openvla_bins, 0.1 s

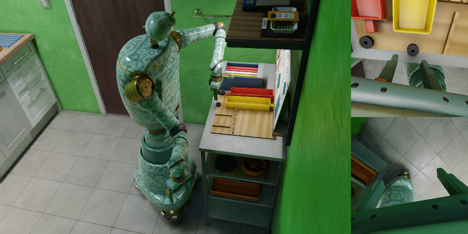R 26 365 1506, 10 75 65, -76 48 -44, 110. L 256 -132 1913, 11 75 65, -38 64 -67, 47. Base. Camera 1255, -10 -75 -65

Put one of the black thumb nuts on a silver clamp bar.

128 128 128 128 128 128 255 127 128 128 128 128 128 110 128 128 128
